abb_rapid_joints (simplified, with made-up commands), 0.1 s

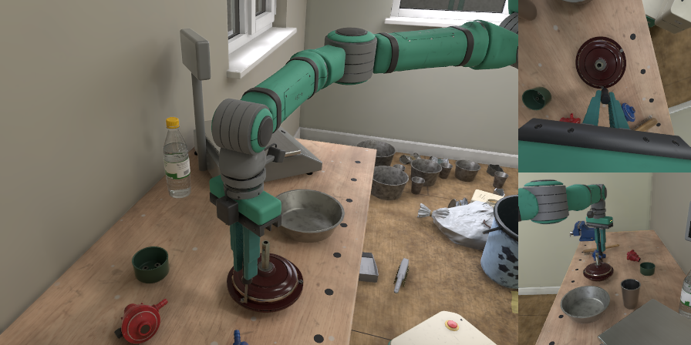R joints -66 88 -93 57 -90 87 -159, 26 757 127, 0 -1 -100, -98 -21 1, 17. Camera -459 1009 637, 75 -43 -50, -49 -87 1
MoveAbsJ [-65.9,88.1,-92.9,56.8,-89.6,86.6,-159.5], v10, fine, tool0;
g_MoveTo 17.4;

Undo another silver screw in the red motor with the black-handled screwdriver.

MoveAbsJ [-66.1,88.1,-93.0,56.7,-89.7,86.6,-161.7], v10, fine, tool0;
g_MoveTo 8.2;
